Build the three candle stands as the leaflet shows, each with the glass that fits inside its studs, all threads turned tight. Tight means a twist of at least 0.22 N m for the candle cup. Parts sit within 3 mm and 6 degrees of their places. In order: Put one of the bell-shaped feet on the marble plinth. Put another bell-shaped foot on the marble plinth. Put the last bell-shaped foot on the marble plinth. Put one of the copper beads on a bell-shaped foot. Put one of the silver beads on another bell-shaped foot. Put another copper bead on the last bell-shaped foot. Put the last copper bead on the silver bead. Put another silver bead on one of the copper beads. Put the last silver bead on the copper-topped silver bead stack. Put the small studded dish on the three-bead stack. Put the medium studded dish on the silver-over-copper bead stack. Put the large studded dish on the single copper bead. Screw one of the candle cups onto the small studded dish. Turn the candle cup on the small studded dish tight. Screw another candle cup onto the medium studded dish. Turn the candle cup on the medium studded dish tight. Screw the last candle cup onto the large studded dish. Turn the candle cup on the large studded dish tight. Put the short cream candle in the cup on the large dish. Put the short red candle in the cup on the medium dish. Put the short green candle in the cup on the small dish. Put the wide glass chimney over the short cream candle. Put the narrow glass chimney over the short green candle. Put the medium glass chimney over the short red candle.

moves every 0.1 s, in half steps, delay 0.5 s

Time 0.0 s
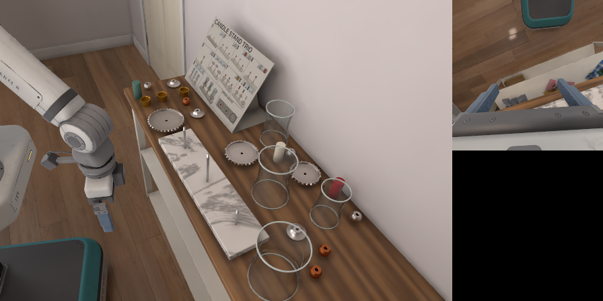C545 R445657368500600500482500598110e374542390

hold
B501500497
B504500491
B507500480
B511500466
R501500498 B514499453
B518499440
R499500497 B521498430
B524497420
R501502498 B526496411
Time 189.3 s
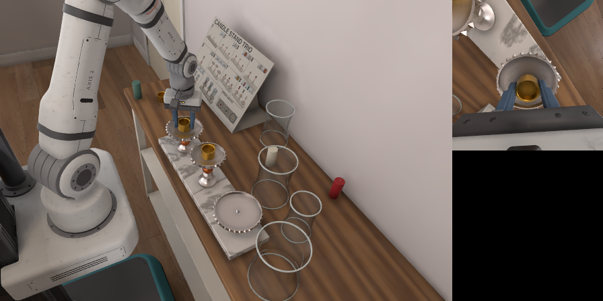C545 R476680467500600500402500517042e446548419

R502498501500612500500
R502498501500612500500
R502498501500612500500
R502498501500612500500
R502498501500612500500
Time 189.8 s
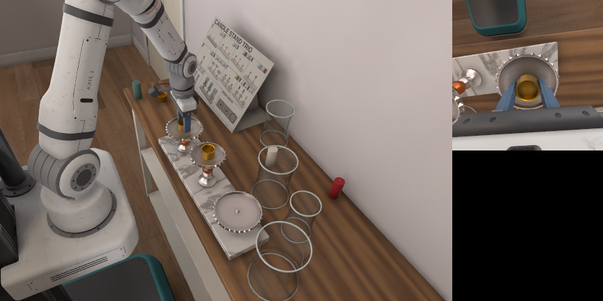C545 R476680467500600500465500594042e446548419

R502498501500612500500
R502498501500612500500
R502496501500610500500
R502496501500606500500
R500496500500596500500
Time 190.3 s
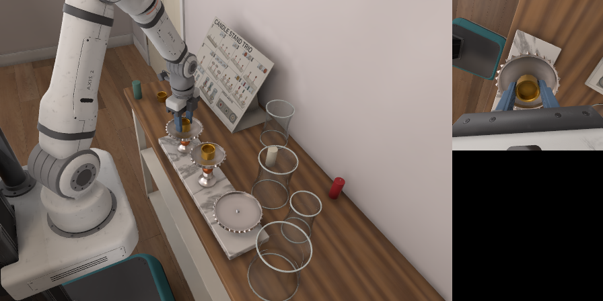C545 R476680467500600500564500577042e447548419

R500496500500560500500
hold
hold
R500496500500500500500
R500496500500500500510
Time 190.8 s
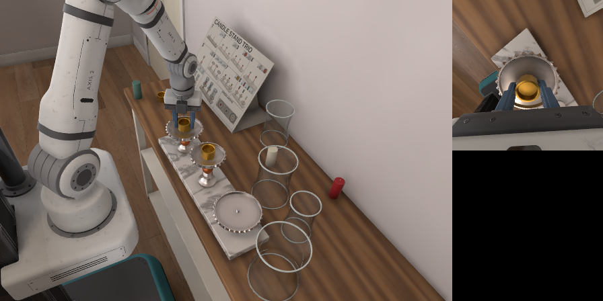C545 R477680467500600500599500487042e447548419

R500496500500500500509
hold
R500500500
R500502500500496500500
R500500500500470500500
R498500499500440500500
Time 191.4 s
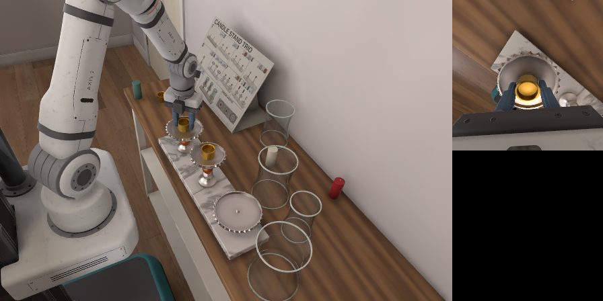C545 R477680467500600500595500470042e447548419

R500500500500414500500
R500500500500396500500
R501500498500390500500
R501500498500388500500
R500498500500388500500
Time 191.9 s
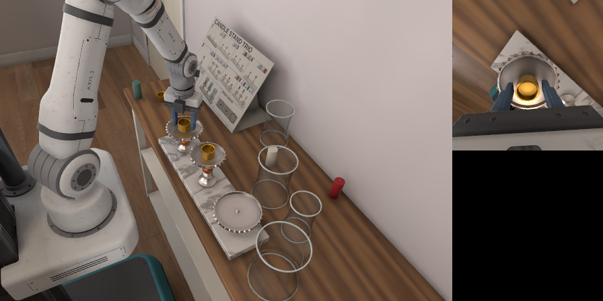C545 R477680467500600500598500479052e446548419

R500498500500388500500
R500500500500388500500
R500500500500388500500
R500500500500388500500
R500500500500388500500
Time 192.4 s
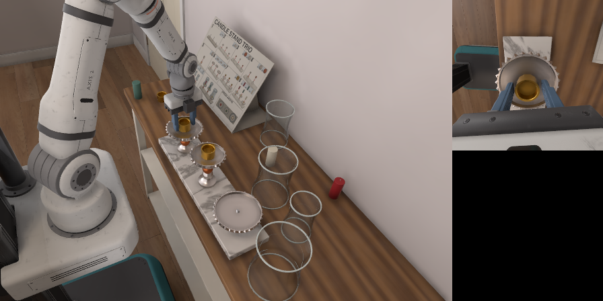C545 R477680467500600500575500566051e447548419

R500500500500388500500
R500500500500390500500
R498498499500390500500
R498498499500388500500
R500500500501388498500
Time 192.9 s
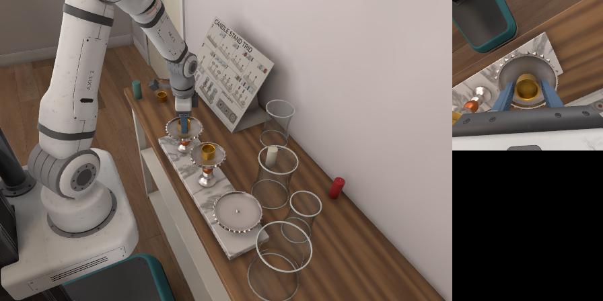C545 R477680467500600500481500598051e447547419

R500500500501388498500
R500500500500388500500
R500500500500388500500
R500500500500388500500
R500500500500390500500
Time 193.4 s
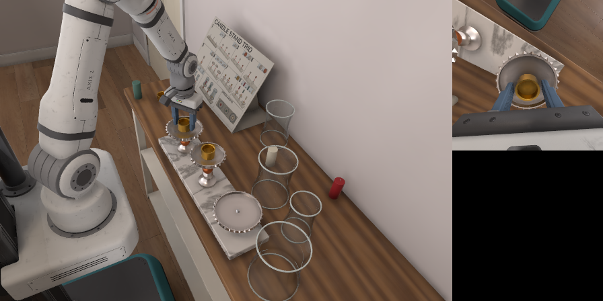C545 R476680467499600500406499533051e446547419

R500500500501404498500
R500500500501424498500
R500498500500456500500
hold
hold
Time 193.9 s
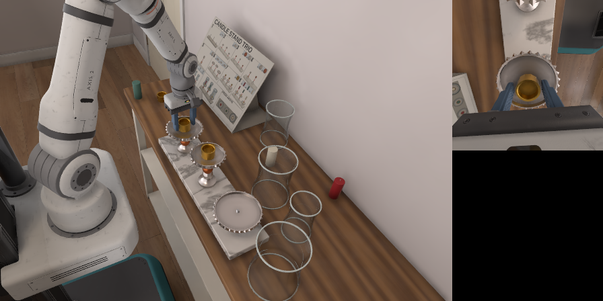C545 R477680467499600500424500435051e447547419

hold
R500500500500500500485
hold
hold
hold
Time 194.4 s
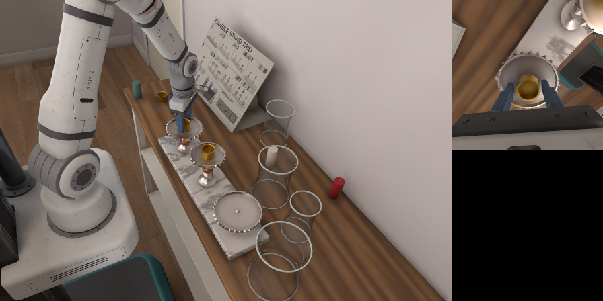C545 R477680467500600500470500404051e447547419

hold
hold
R499500502501522498493
R499500502500560500504
R499500502500592500500
R499500502500608500500
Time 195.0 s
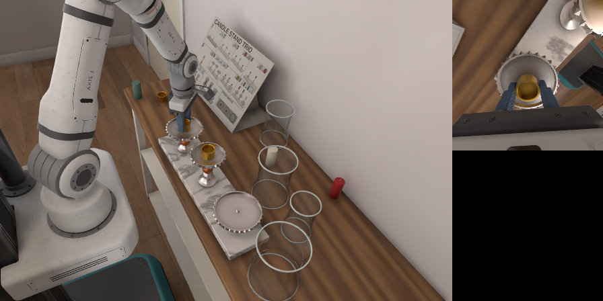C545 R477680467499600500470500404042e447548419

R499498502500612500500
R499498502500612500500
R499498502500614500500
R501498503500614500500
R501498503500614500500
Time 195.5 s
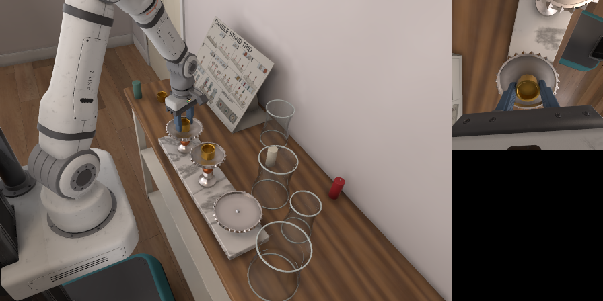C545 R477680467500600500429500429042e446547419

R501498503500614500500
R501498503500614500500
R501498503500614500500
R501498503500614500500
R502498501500612500500
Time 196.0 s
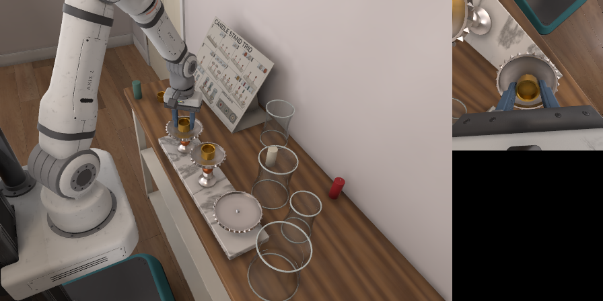C545 R476680467500600500403500525042e446547419

R502498501500612500500
R502498501500614500500
R502498501500614500500
R502498501500614500500
R502498501500612500500
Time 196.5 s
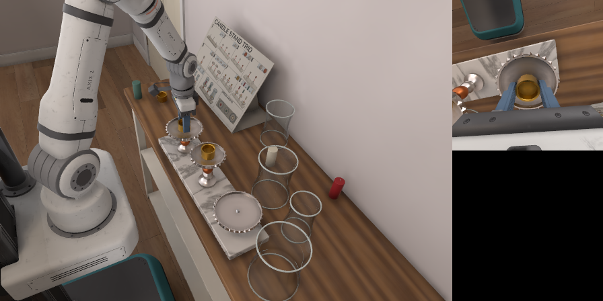C545 R476680467500600500473500596042e446548419

R499498502501608498500
R499498502500582500500
R501498503502542501500
hold
hold
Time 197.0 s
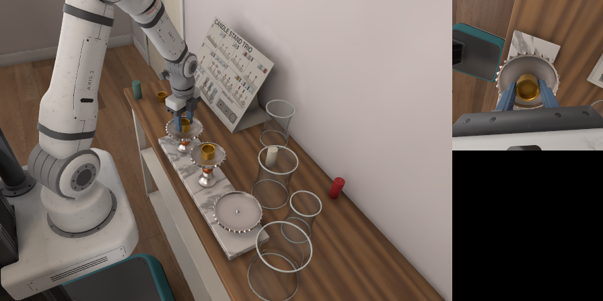C545 R477680467500600499569501573042e447548419

R502498501501502498510
R502498501501502498509
hold
R500500500
R498500499500494500500
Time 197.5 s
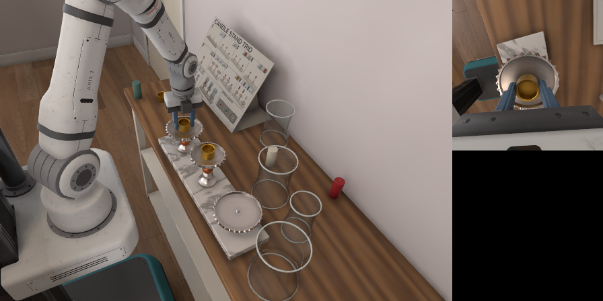C545 R476680467499600500594501534042e447548419

R498500499500464500500
R500500500500432500500
R500500500500408500500
R500500500500396500500
R500500500500400500500
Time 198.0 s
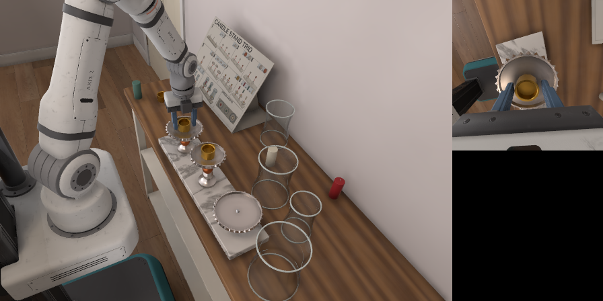C545 R477680467500600500594500534050e446547419

R500500500500416500500
R500500500500450500500
hold
hold
hold
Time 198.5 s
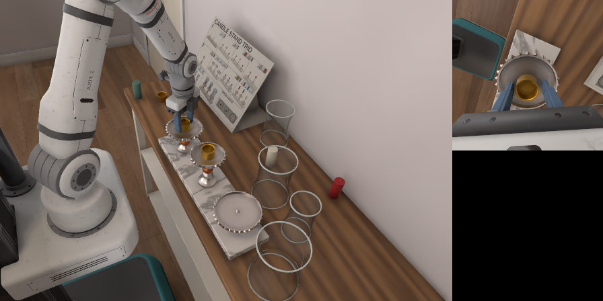C545 R477680467500600500547500588050e446547419

R500498500500500500486
hold
hold
hold
hold
hold
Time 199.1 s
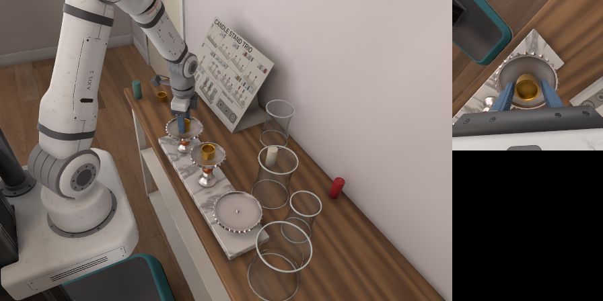C545 R477680467500600500518500598050e447548419

R500500500500510500493
R500500500500530500504
R500500500500560500500
R499500502500592500500
R499500502500596500500
R502500501500576500500
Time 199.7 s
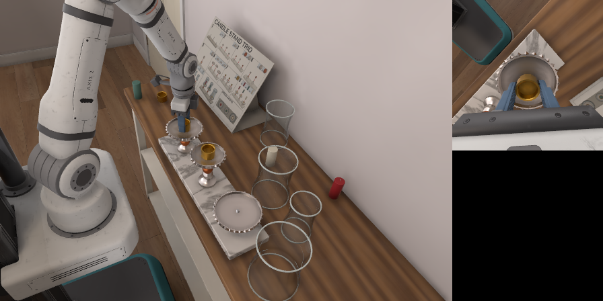C545 R477680467500600500518500598041e447547419

R502500501500548500500
R502500501500522500500
hold
hold
R501500503501504498521
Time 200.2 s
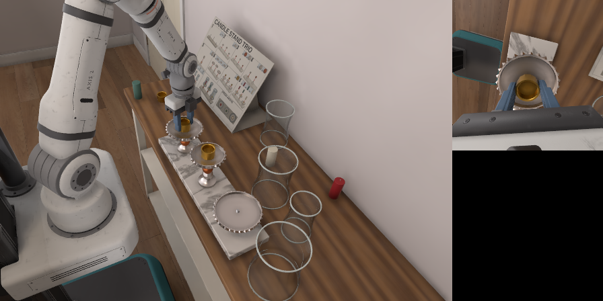C545 R476680467500600500572500569042e446547419

hold
hold
R500500500
R499500497500502500500
hold
R500496500
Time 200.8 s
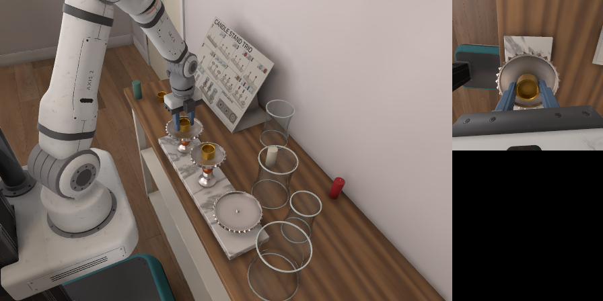C545 R477680467500600500581500559041e447547419

R499474502500498500500
R498452506500496500500
R488450528500492500500
R479464554500484500500
R470488579500476500500
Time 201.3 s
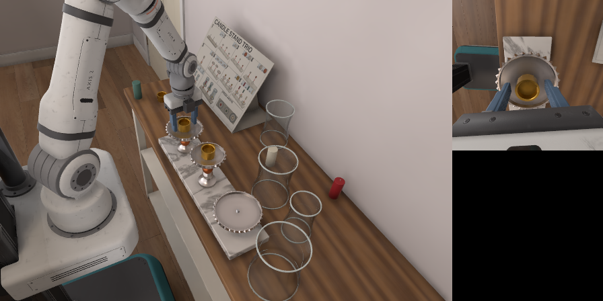C545 R477680467500600500582500557062e446547419

R464508591500470500500
R463520595500468500500
R464526591500466500500
R466528586500464500500
R467528584502464501500
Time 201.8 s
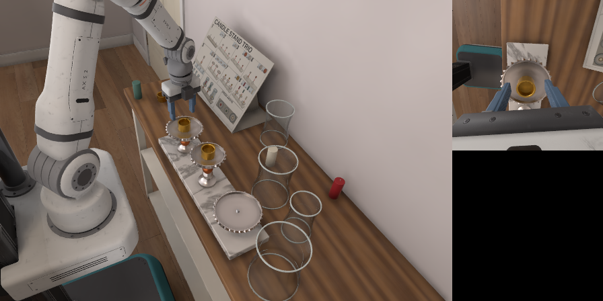C545 R474671473500600500578500563062e442545416

R469528582502464501500
R470528581502464501500
R467528582502464501500
R467528584502464501500
R465532587500464500500
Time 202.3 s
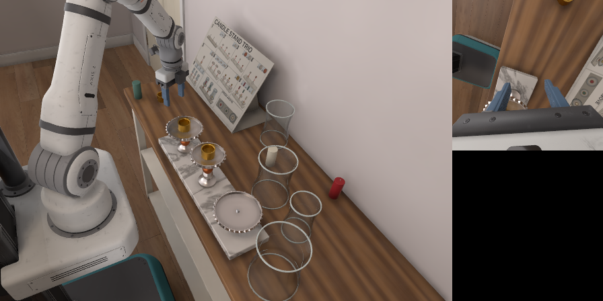C545 R464676497500600499556500583062e441554433

R465534589500466500500
R465540589500468500500
R468542586502472501500
R474542567502480501500
R483538543502486501500
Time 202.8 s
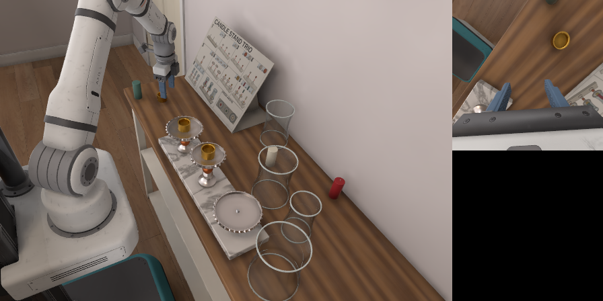C545 R456683520500600500525500597062e439566449

R492522518
hold
hold
hold
R500526500
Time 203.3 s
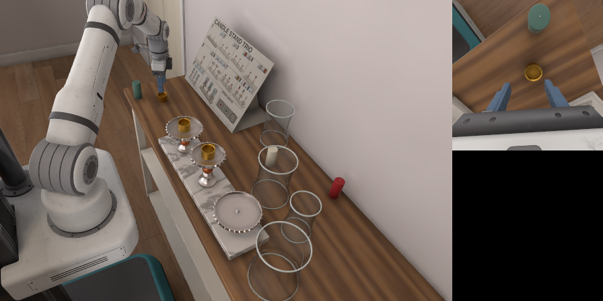C545 R447694542500600499498501600062e435585464

R501552498
R501562498
R500552500
R500530500
hold
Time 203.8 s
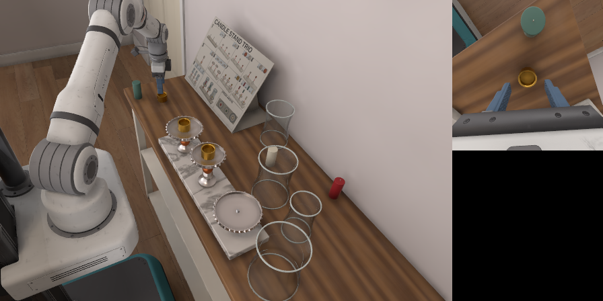C545 R446697544500600500495500600062e435588466

hold
hold
R500500500500500500474
hold
hold
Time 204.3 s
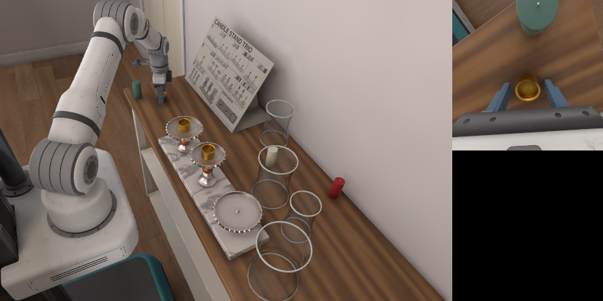C545 R446710544500600500495500600062e435595470

hold
hold
hold
R500494500
R501470498500496500493
R501442496500492500504
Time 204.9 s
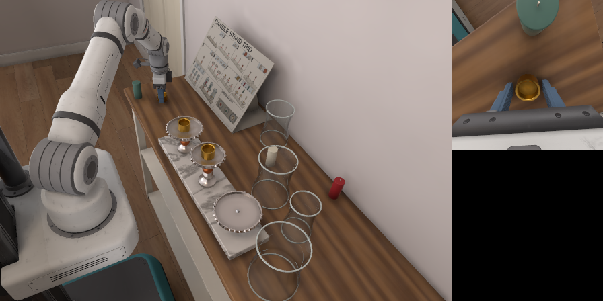C545 R446710544500600500495500600049e435595470

R505414485500488500500
R511400474500482500500
R521402457500478500500
R529412440500476500500
R535428425498474499500
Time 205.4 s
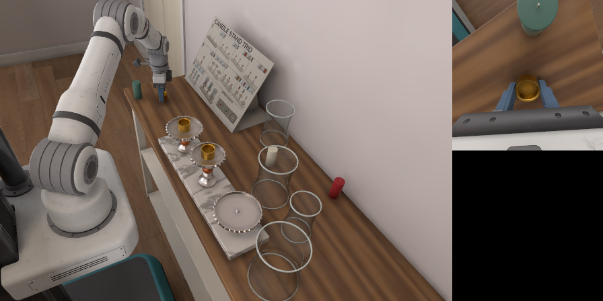C545 R446707544500600500494500600041e435594469

R540444415498472499500
R543460407498470499500
R547470402498468499500
R548474400498466499500
R548478400500466500500
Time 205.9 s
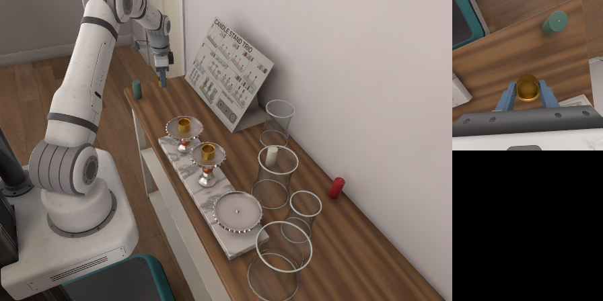C545 R450684535500600501477499597041e436575457

R547478402500464500500
R547478402498464499500
R547478402498464499500
R547480402498462499500
R546480404498462499500
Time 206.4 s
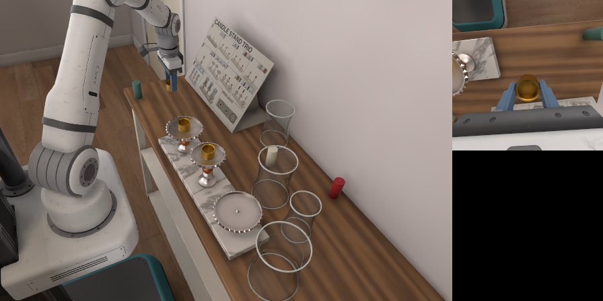C545 R462673510500600500450500587041e440558439

R544480405498462499500
R543480407498464499500
R545480408498464499500
R545478408498462499500
R546478406500462500500
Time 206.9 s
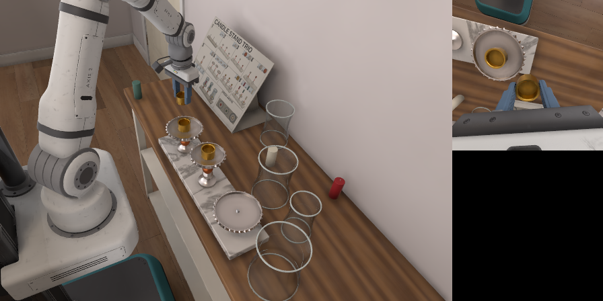C545 R475667484500600501424499565041e443547421

R546480404500464500500
R546480404498464499500
R548478405498462499500
R549478403499462497500
R549478401499464497500
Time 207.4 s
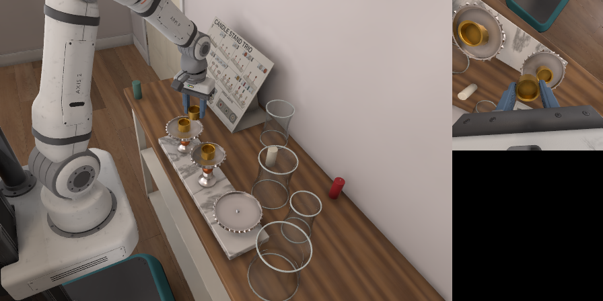C545 R487662459500600500406500535041e442542405

R548478400498464499500
R548482400498466499500
R549488401498468499500
R549502401498468499500
R548520405498470499500
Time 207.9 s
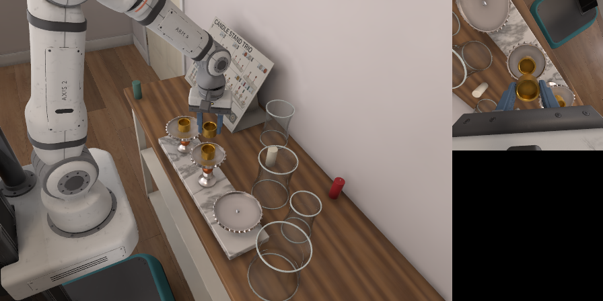C545 R499656434500600501400500501041e440538392

R542550417498472499500
R534576433498474499500
R523596457498476499500
R515602476499480497500
R508588490499484497500
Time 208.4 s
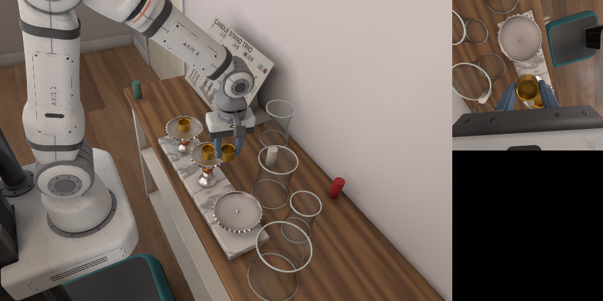C545 R512653407499600501405500469041e441538385

R503564497500490500500
R500534500500494500500
hold
hold
hold
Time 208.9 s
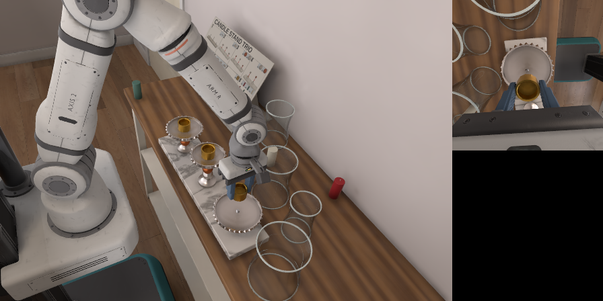C545 R520673392500600500414500448041e460544384

R502508501
R502514501500504500500
R502514501500516500500
R500508500500528500500
R500504500500534500500
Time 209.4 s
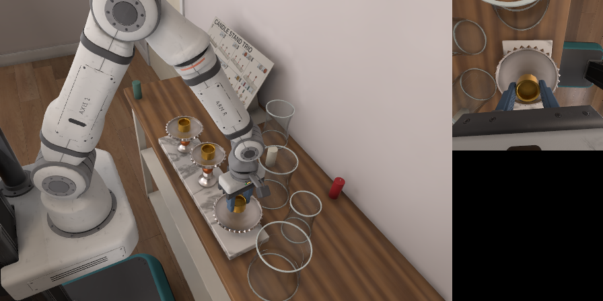C545 R520682391500600500417500444041e467547385

R500504500500536500500
R501506503500536500500
R501508503500532500500
R502504501500520500500
hold
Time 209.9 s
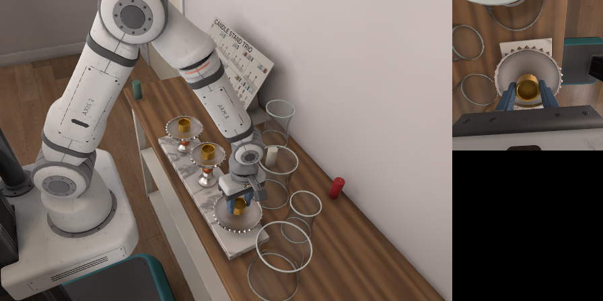C545 R520685391500600500411500453041e469548385

hold
R502502501501516498500
R502504501501534498500
R502504501500556500500
R502504501501576498500
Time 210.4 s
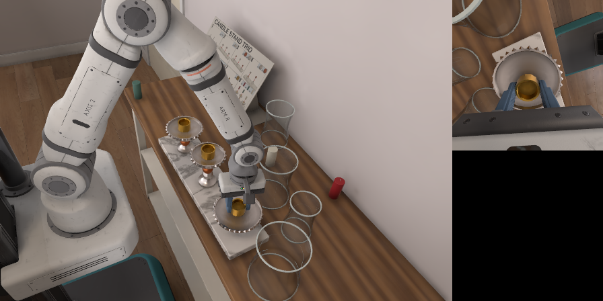C545 R520686391499600500402499480042e470549385

R502504501501594498500
R502504501500606500500
R501504503500612500500
R501504503500612500500
R501504503500612500500
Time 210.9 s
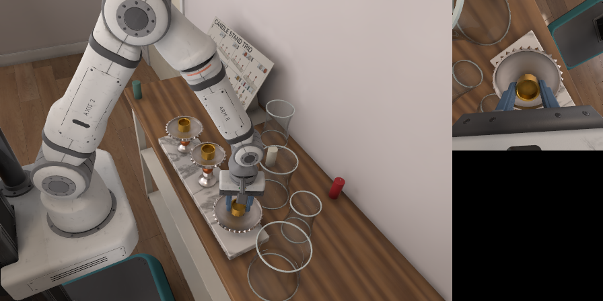C545 R520686391499600500400499505041e471549385

R501504503500612500500
R501504503500612500500
R501504503500612500500
R501504503500612500500
R501504503500614500500
